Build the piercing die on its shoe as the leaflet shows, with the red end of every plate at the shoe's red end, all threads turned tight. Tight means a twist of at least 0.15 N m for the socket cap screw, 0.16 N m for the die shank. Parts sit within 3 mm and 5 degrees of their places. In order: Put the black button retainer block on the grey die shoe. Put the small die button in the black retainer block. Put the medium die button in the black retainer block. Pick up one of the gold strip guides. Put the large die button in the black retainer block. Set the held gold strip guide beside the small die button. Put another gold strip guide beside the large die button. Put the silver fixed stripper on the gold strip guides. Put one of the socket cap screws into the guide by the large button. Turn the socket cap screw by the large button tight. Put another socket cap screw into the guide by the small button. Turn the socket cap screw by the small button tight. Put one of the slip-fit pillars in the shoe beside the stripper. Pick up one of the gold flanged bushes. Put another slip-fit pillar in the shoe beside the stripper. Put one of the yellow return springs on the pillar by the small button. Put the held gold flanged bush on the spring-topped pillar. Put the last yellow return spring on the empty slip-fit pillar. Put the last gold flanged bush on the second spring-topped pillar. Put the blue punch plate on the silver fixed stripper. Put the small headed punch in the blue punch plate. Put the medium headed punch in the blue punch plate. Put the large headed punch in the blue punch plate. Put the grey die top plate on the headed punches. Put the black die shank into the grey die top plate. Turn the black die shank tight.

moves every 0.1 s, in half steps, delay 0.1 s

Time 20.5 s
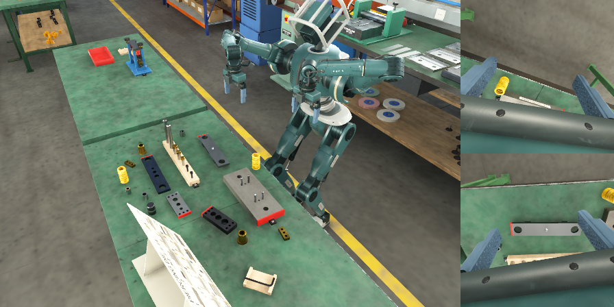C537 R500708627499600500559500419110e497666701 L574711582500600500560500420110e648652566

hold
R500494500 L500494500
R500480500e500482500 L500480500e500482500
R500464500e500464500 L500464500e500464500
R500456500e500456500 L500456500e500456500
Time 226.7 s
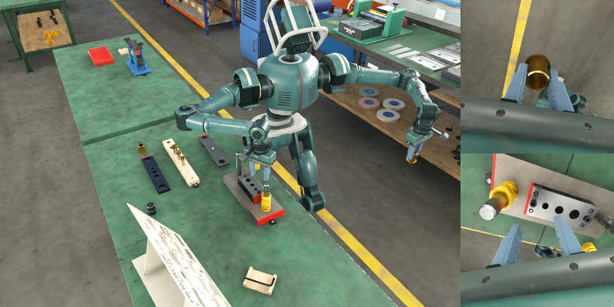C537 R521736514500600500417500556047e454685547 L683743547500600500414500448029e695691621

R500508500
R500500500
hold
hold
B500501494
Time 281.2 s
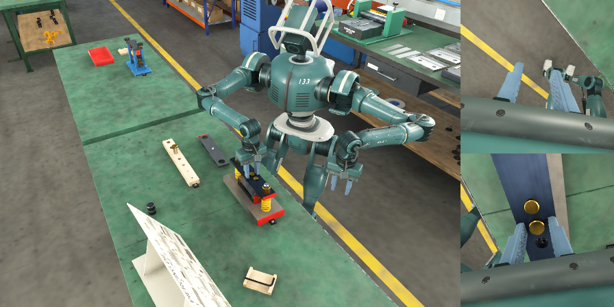C537 R514739523502600499410501456032e472686586 L593736492500600500415500553040e663687519

R498466500
R487446511500500500510
R467434529
R444438548
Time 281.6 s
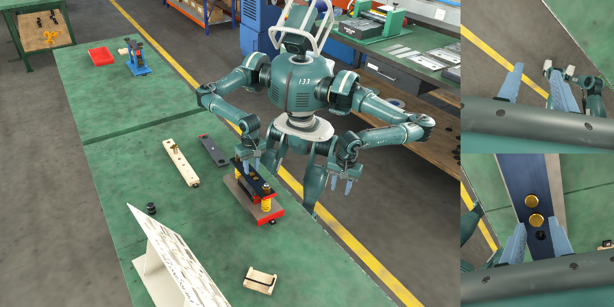C537 R512730525502600499410501456041e469681589 L593736492500600500415500553040e663687519

R424458564
R411480575502500502500
R404494582
R402504584
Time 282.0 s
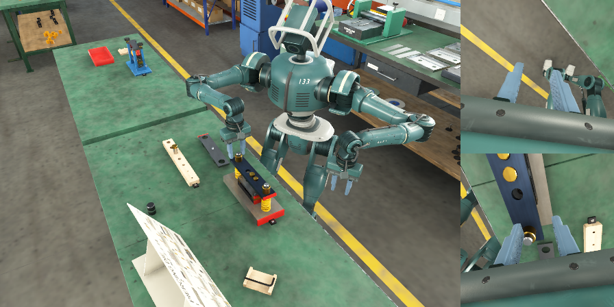C537 R497723537501600499410501456042e459679601 L593736492500600500415500553040e663687519

R404514584e452506605
R402518586
R402520586
R400520584
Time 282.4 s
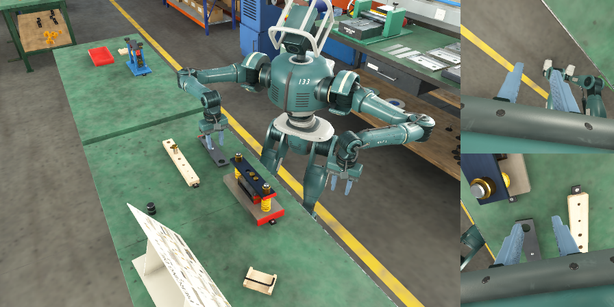C537 R476725556501600499410501456042e447680625 L593736492500600500415499553040e663687519

R402520582
R402520584
R402520584
R402524582500500502500
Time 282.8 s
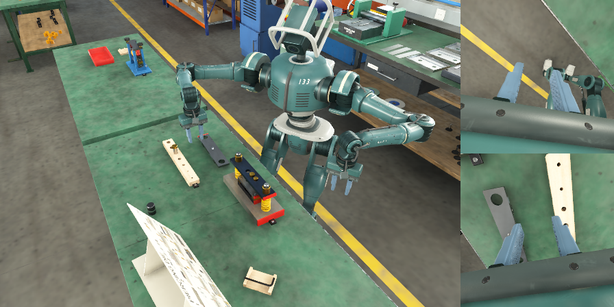C537 R454729575501600499410501456042e445684649 L593736492500600500415500553040e663687519

R405532580
R417540571
R431548559
R452552541502500502500
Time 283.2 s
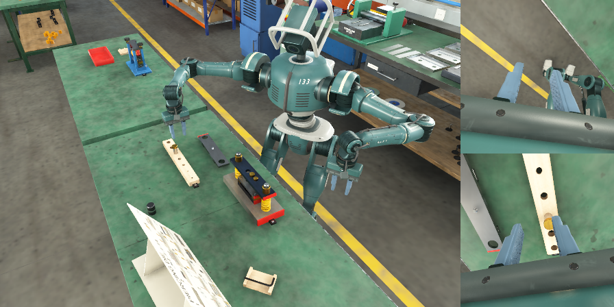C537 R433736593501600499410500456042e447686666 L593736492500600500415500553040e663687519

R474552523
R491540507
R498518502
hold
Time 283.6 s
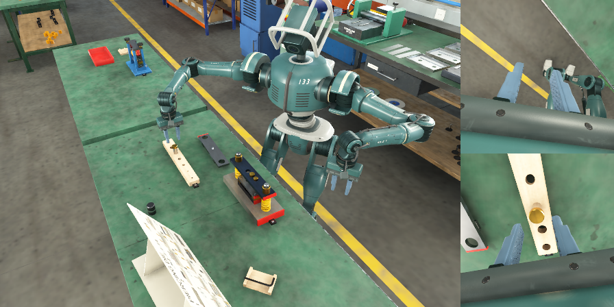C537 R426747599500600500411500455042e449688670 L593736492500600500415500553040e663687519

hold
hold
hold
R500516498
R502532498
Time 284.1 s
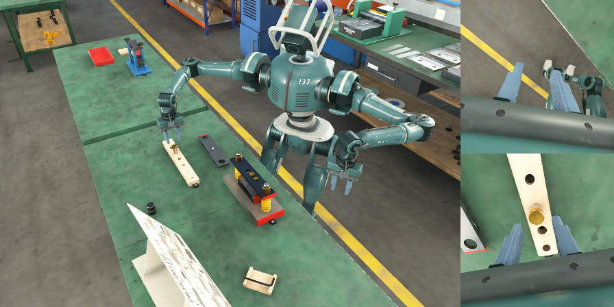C537 R426747599500600500410500455042e449688670 L593736492500600500415500553040e663687519

R502538500
R502532500498502500460e500500502
R500518500498502500460e500496502
R500504500500500500462
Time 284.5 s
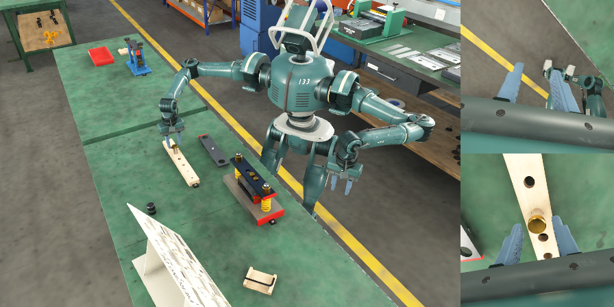C537 R427755599500600500410500456038e448689669 L593736492500600500415500553040e663687519

R500500500
hold
R500500500
R500496500
R500480500
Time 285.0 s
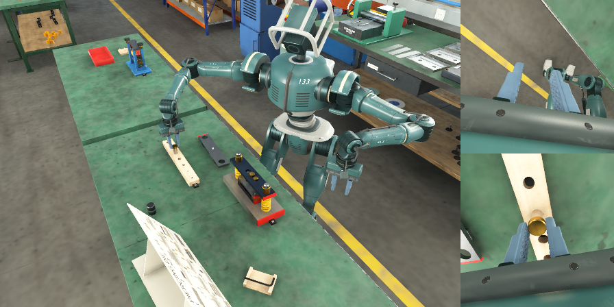C537 R427755599500600500410500456025e448688669 L593736492500600500415500553040e663687519

R502458498
R512440483
R525432465500502500500
R544440439500506500500
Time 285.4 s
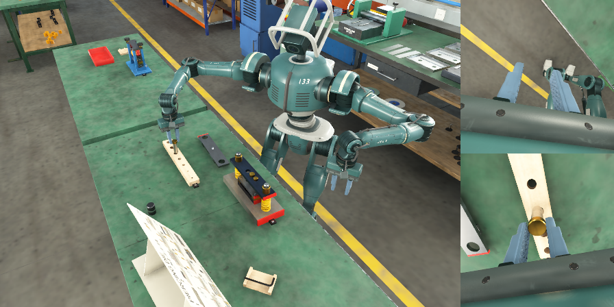C537 R429743595500600500410500457025e448687667 L593736492500600500415500553040e663687519

R558450418500508500500
R567460405500508500500e483490413
R569468403500508500500e487488407
R573470404500508500500e497488404
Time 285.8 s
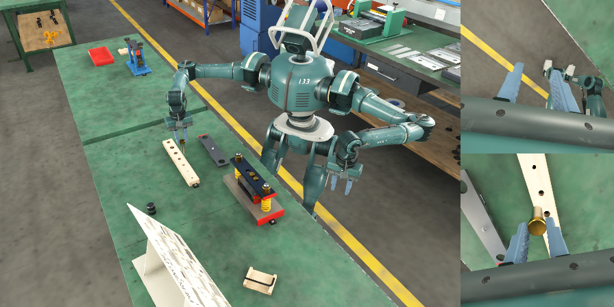C537 R441735578500600500408500462025e445685655 L593736492500600500415500553040e663687519

R577468408500508500500e502488403
R584468413500508500500e509486407
R588468419498508500500e515482410
R593468426498508500500
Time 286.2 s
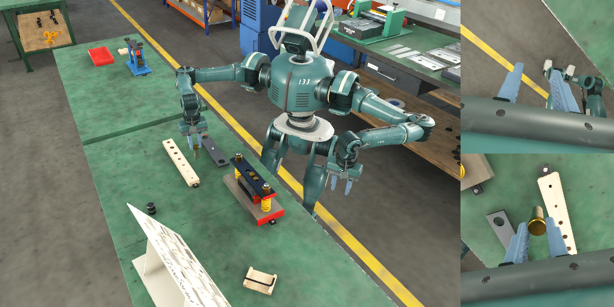C537 R459728558500600500405500467025e446683633 L593736492500600500415500553040e663687519

R598468432500508500500
R601468440500508500500
R605468445500508500500
R608468449500508500500
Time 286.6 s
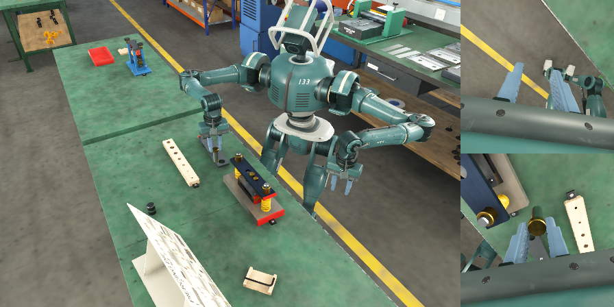C537 R484720541499600500403499474025e454677609 L593736492500600500415500553040e663687519

R608472451500508498500
R602484456498508498500
R589498463498506500500
R558516474500504500500
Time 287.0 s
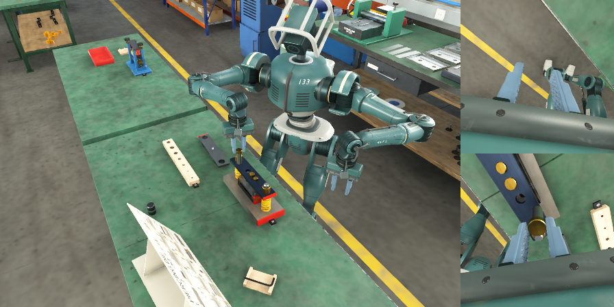C537 R504717532500600500402500480025e463675596 L593736492500600500415500553040e663687519

R527526487
R508520497
hold
hold
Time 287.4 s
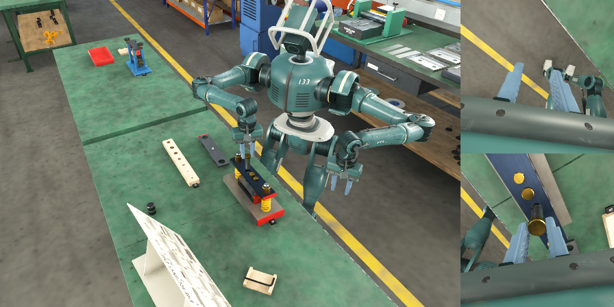C537 R510721530500600500402500481025e468676591 L593736492500600500415500553040e663687519

hold
R500510500498500500500
R500522502496500500500
R500522502
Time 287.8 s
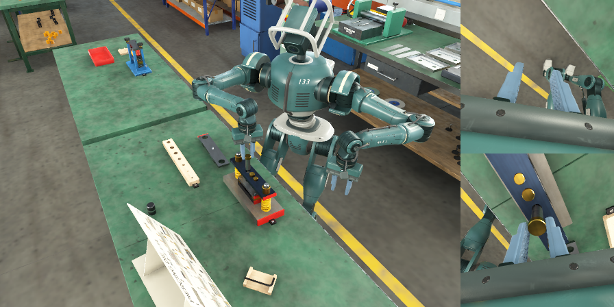C537 R510723530500600499402500481025e468677591 L593736492500600500415500553040e663687519

R500516500
hold
hold
hold
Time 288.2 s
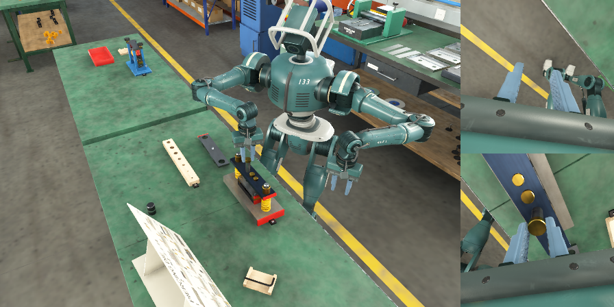C537 R510726530500600498402499481025e467679591 L593736492500600500415500553040e663687519

R500514500
R500532500
R498544502502500498500
R500544502
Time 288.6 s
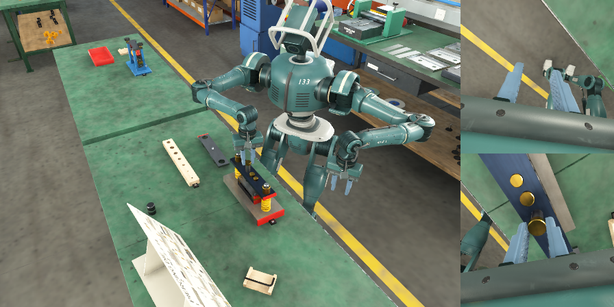C537 R510731530500600498402500481025e467681591 L593736492500600500415500553040e663687519

R500534500
R500522500
R500516500
R500514500
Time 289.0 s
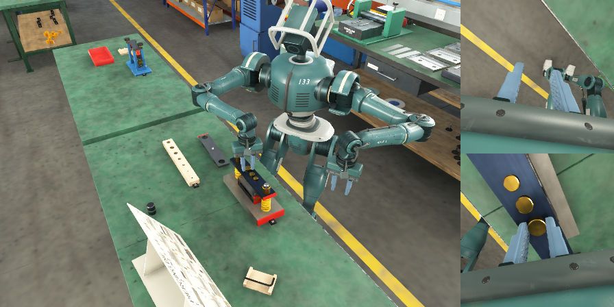C537 R510738530501600499402500481025e466685592 L593736492500600500415500553040e663687519

R500508500
hold
hold
R500500500
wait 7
R500500500500500500511
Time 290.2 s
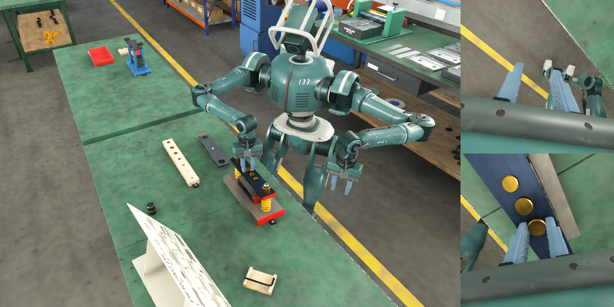C537 R510739530501600499402500481025e466686592 L593736492500600500415500553040e663687519

hold
hold
hold
R500496500
R500480502
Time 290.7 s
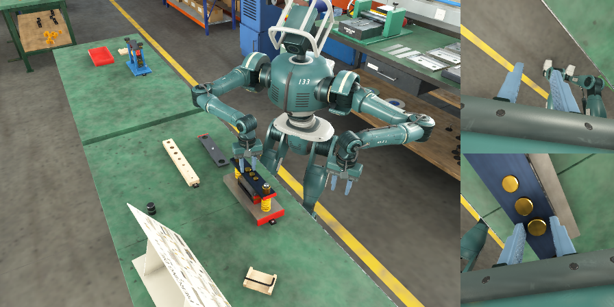C537 R510739530501600499402500481036e466686592 L593736492500600500415500553040e663687519

R495464509500500500540
R481458536500498502540
R466464566500494500537
R451478591502492500500
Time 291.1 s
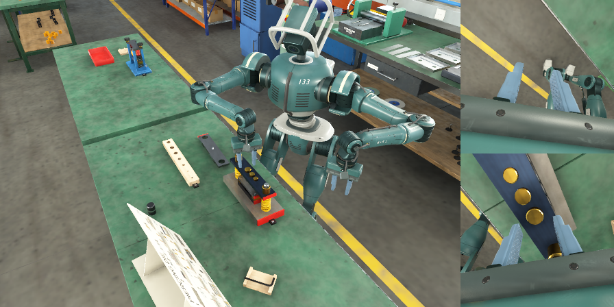C537 R508731536500600499402500479055e461682598 L593736492500600500415500553040e663687519

R444496606502492500500
R443510610502492500500
R443520612502492500500
R445530610502492500500
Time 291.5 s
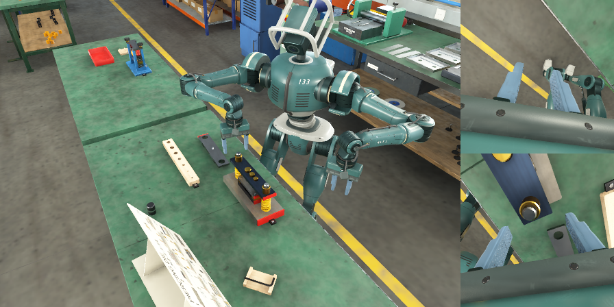C537 R497730555500600499403500474078e451682615 L593736492500600500415499553040e663687519

R444540606502492500500
R444548604502492500500
R446550604502492500500
R448554602500492500500
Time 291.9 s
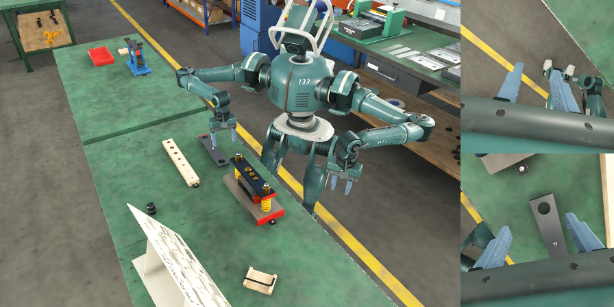C537 R483740582500600499405500468078e445688650 L593736492500600500415499553040e663687519

R449556597500492500500
R451556593502492500500
R456552585502494500500
R468540563500496502500
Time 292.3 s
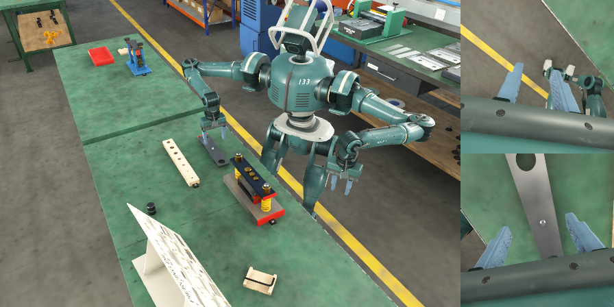C537 R474751601501600500407500462078e449688672 L593736492500600500415499553040e663687519

R478528542
R490512519500498500500
hold
hold
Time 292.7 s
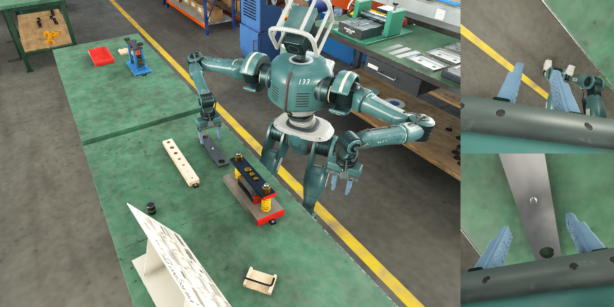C537 R469757611500600499408500460078e455687684 L593736492500600500415500553040e663687519

hold
hold
R505512485
R511524471
R513534469502502500500
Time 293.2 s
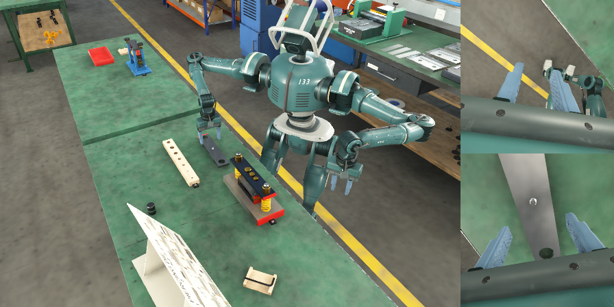C537 R469758610500600500408500460078e454687682 L593736492500600500415500553040e663687519

R512538475
R507540487500500500500
R502536498
R500522500
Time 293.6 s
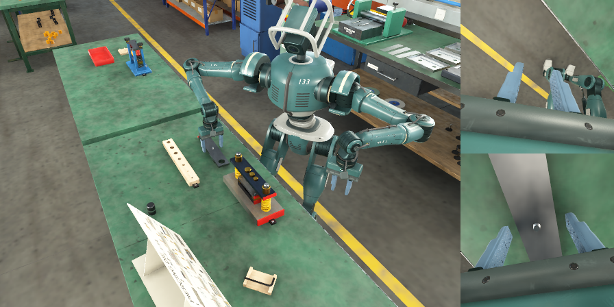C537 R471766605500600501408500461078e450691674 L593736492500600500415500553040e663687519

hold
hold
R500498500500500500460
R500500500500500500460
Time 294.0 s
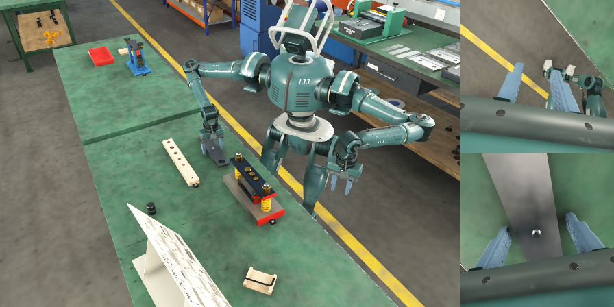C537 R471769605500600500408500460078e450692673 L593736492500600500415500553040e663687519

R500500500500500500460
R500500500500500500460
R500500500500500500460
R500500500500500500490
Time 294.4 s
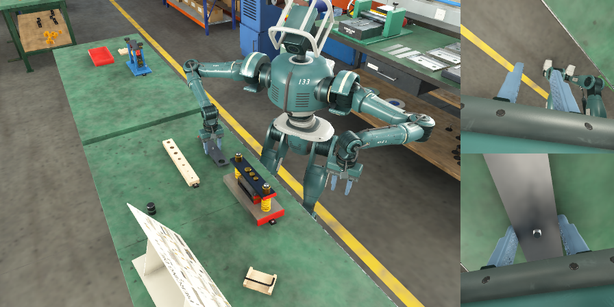C537 R471769605500600500408500460056e450692673 L593736492500600500415500553040e663687519

R500498500500500500490
R500496500500500500490
R500492500
R500484500
R498472498
R495454494
R491434491
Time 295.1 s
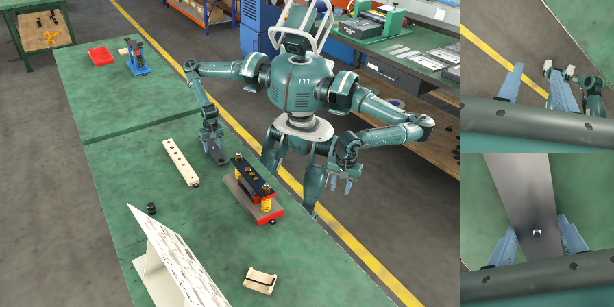C537 R471766605500600501408501460056e450691674 L593736492500600500415500553040e663687519

R470430479e498482496
R446438463e492484483
R425454449e489492467
R416468444e486496459
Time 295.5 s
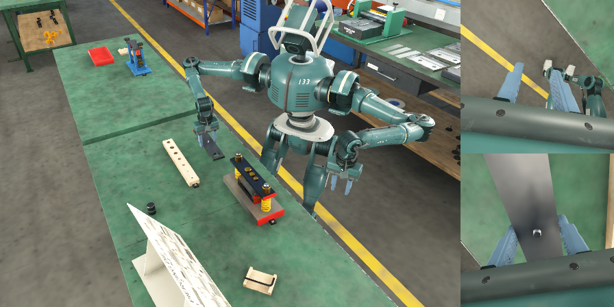C537 R464755600500600501408501460056e450688673 L593736492500600500415500553040e663687519

R429480453
R450488467
R474490482
hold
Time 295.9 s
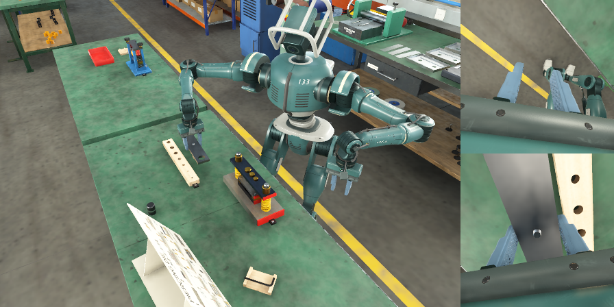C537 R449752590501600501408501460056e447688665 L593736492500600500415500553040e663687519

hold
hold
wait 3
R504490500
hold
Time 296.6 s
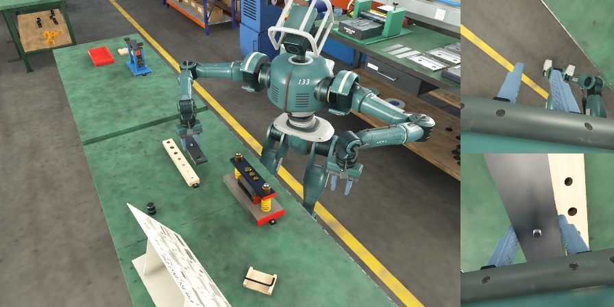C537 R448752590500600501408500461056e447688664 L593736492500600500415500553040e663687519

hold
R500492500
B501500503
B503500513
B505501528
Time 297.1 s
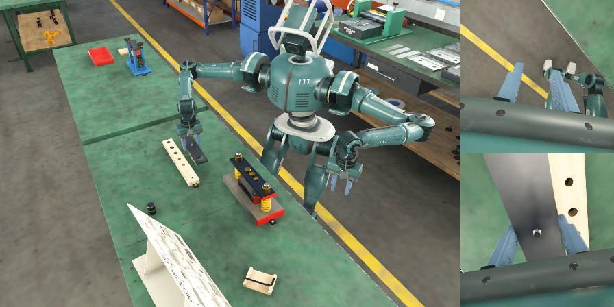C537 R448752589500600501408500460056e447688663 L594736492500600500415500553040e664687519

B508502542
B511502553
B513502562
B514502568
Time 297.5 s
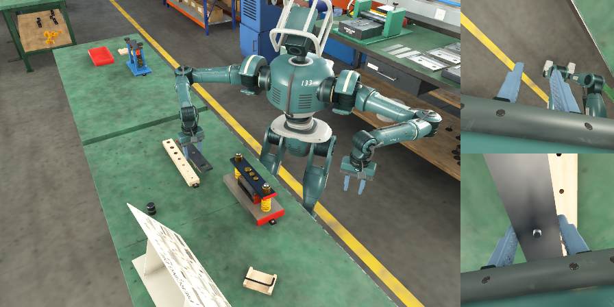C537 R452752571500600501414500450056e442689645 L608736492500600500409500542040e674687527

B515503570
B515503571
B514503568
B512502561
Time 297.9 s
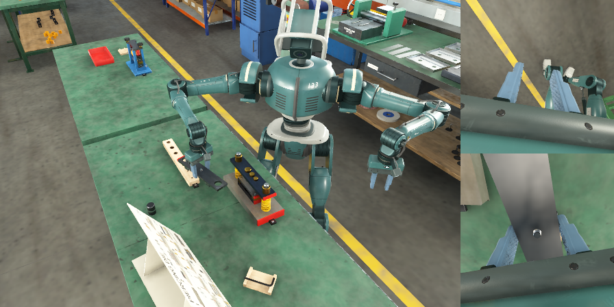C537 R466752536500600501428501430056e438689600 L636736496500600500402500519040e694687549

B510502552
B508501540
B505501527
B502500513
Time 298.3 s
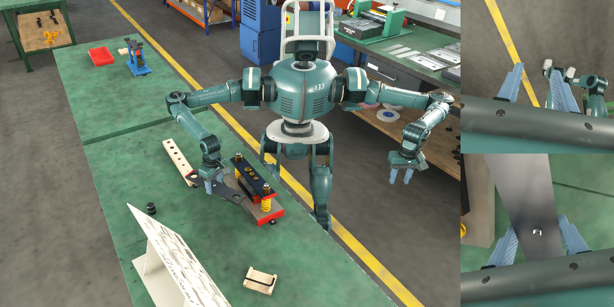C537 R478752517500600501439501421056e440689582 L652736502499600500400499505040e700687559

hold
hold
hold
hold
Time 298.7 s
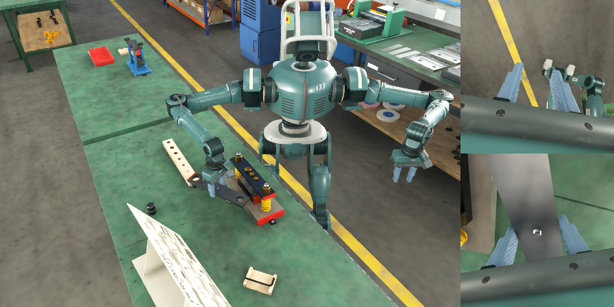C537 R479752515500600501440500420056e441688579 L654736503500600500400500503040e701687562

R502468502
R500444502500498500500
R502422500500494500500
R504412500500486500500
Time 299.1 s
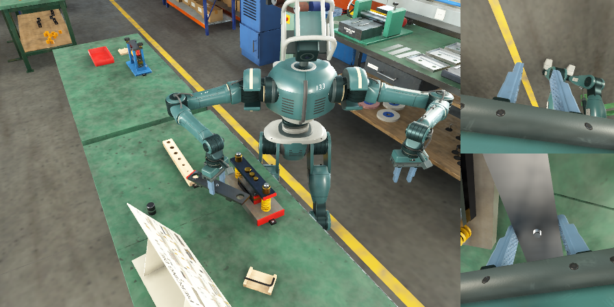C537 R479745515500600501441501419056e441687579 L654736503500600500400500503040e701687562

R508404499498472500500
R510406499498456500500
R514412499500436500500
R516422498500420498500
